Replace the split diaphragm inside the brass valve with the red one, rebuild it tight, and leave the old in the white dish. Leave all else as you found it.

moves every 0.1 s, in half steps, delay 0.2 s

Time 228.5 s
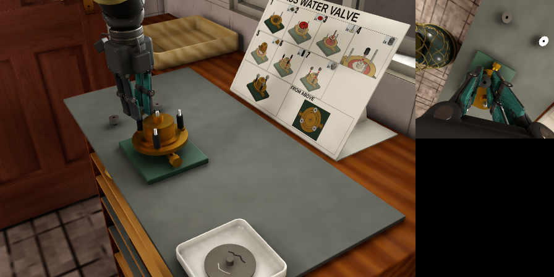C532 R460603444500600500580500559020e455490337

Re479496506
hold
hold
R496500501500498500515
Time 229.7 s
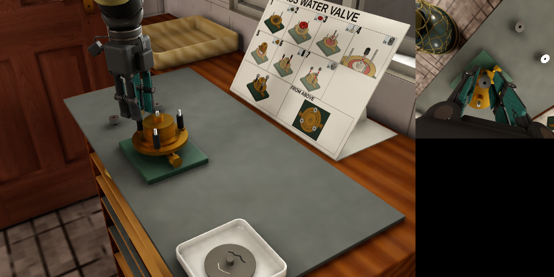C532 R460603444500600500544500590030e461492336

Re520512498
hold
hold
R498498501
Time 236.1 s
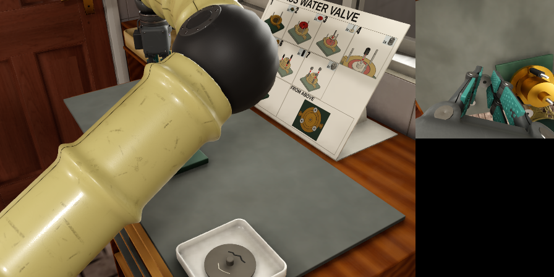C532 R471602469500600501511501401021e505543353

R529480429498398501500e543522441
R524488441498398501500e539526449
R519498453498398499500e533532463
R514508463498406499500e528532473
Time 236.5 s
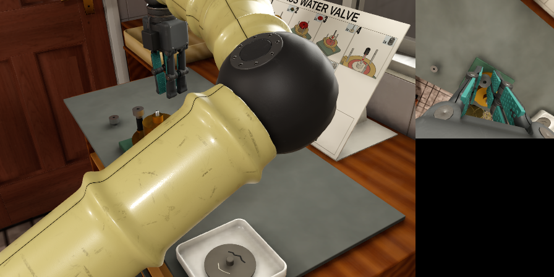C532 R478595452500600501577500437021e516546338

R507514481498442501500
R502512493500480500500
R498510501500496500500
R498506501
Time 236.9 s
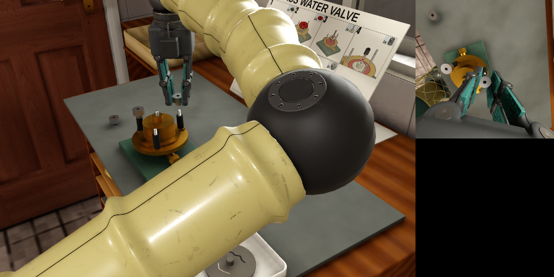C532 R482596444500600500600500494021e522552332

hold
hold
hold
hold
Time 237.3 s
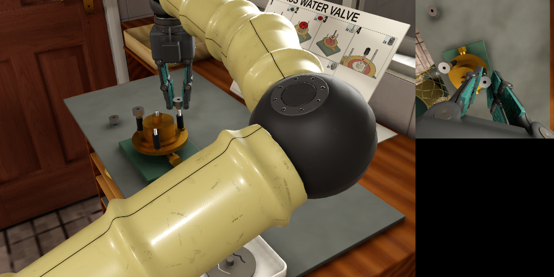C532 R482598444500600500600500496021e522553331

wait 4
R498504501
R496508501
R498514501
R498518501
R500516500
R500510500
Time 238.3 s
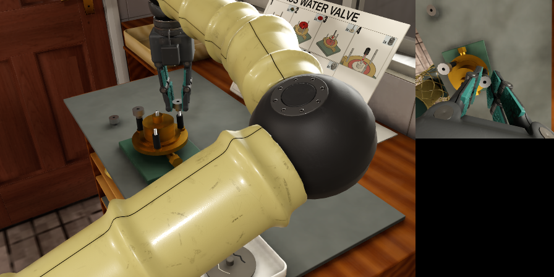C532 R481600444500600500600500496021e523553332

hold
hold
R500504500500544500500e498496499
R498502501500588500500
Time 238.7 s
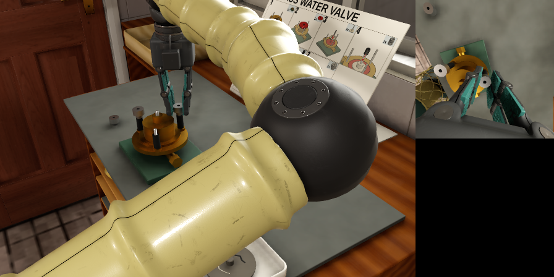C532 R481601444500600500600500496021e523554332

R498502501500606500500e490474495
R498502501500606500500
R498502501501606502500e490472495
R498502501501606502500
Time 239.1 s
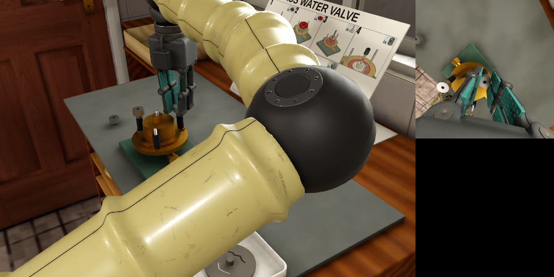C532 R481601444500600500585500447021e521550331

R498502501501606502500e486470496
R498502501500606500500
R498502501500606500500e484468494
R498502501501606502500
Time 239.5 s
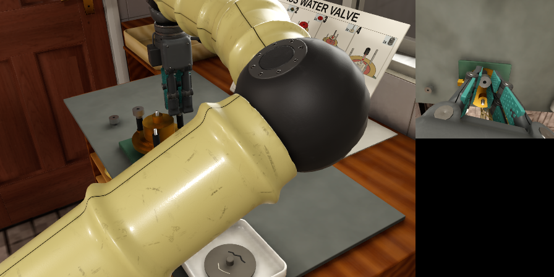C532 R481602444500600500521500402021e518543330

R498502501501604502500e482466495
R498500501500604500500e480466497
R498500501500606500500
R496500501500610500500e472460498
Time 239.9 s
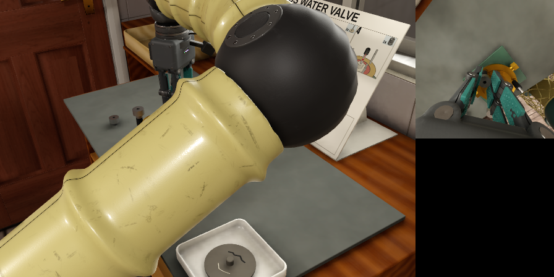C532 R482602444500600500445500416021e514535329

R497500503500612500500
R499500502500610500500e466458499
R499500502500610500500
R499500502500610500500e463456501
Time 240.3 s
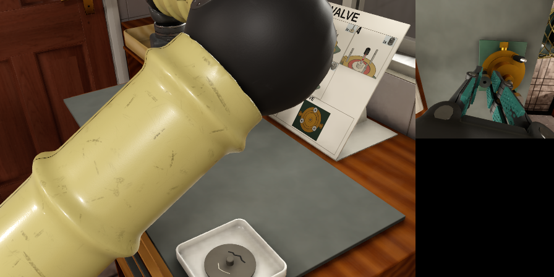C532 R481602444500600500401500483021e508527328

R497500503500610500500
R499500502500612500500e456454505
R497500503500612500500
R499500502500610500500e446454508
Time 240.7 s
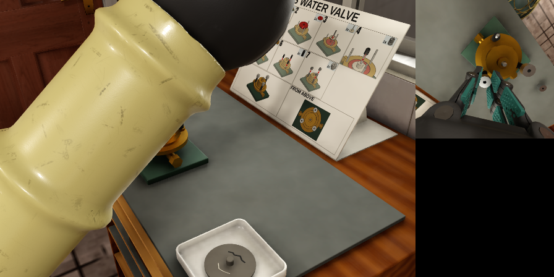C532 R481602444500600500421500561021e500517328

R499500502500610500500
R499500502500610500500e438454510
R497500503500612500500
R497500503500612500500e429458515
